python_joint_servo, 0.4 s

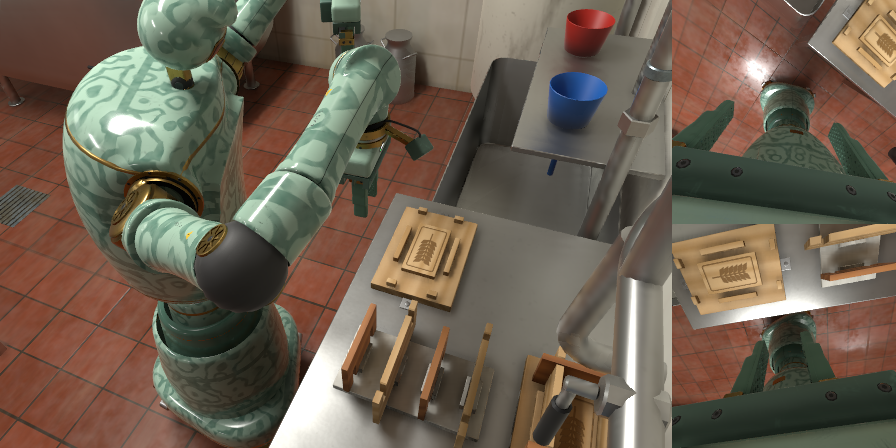R joints 140 45 -97 112 -100 122 -135, 421 -188 220, 0 1 -100, -32 -95 0, 38. L joints 146 30 -89 101 -96 131 -151, 396 111 299, 0 0 -100, 0 -100 0, 110. Torso joints 229. Base. Camera 419 -761 758, -6 69 -72, 100 2 -6
right.servo_j([2.451, 0.785, -1.685, 1.959, -1.737, 2.126, -2.357])
right.gripper.move(0.038)
left.servo_j([2.542, 0.525, -1.553, 1.756, -1.676, 2.282, -2.642])
left.gripper.move(0.110)
torso.move(0.229)
base.move(0.000, 0.000, 0.000)

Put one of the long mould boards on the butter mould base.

right.servo_j([2.443, 0.878, -1.762, 1.907, -1.830, 2.149, -2.237])
right.gripper.move(0.036)
